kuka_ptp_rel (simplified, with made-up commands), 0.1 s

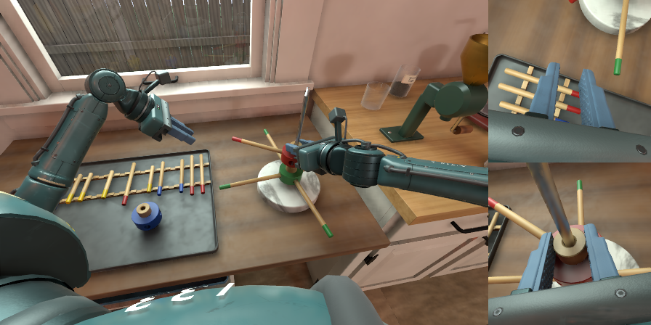R joints 85 23 -108 95 18 -28 -102, 569 60 174, 63 62 -47, 70 -72 0, 30. L joints 19 45 5 103 77 -89 143, 487 328 192, 41 -51 -75, -78 -62 -1, 22. Torso joints 427. Base. Head 21 45. Camera 105 29 557, 66 25 -71, 36 -93 0

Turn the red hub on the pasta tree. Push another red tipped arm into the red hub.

R: PTP_REL {A1 -1.19, A2 -1.39, A3 1.33, A4 0.74, A5 -1.00, A6 -6.62, A7 2.42}
R: GRIP(19.5)
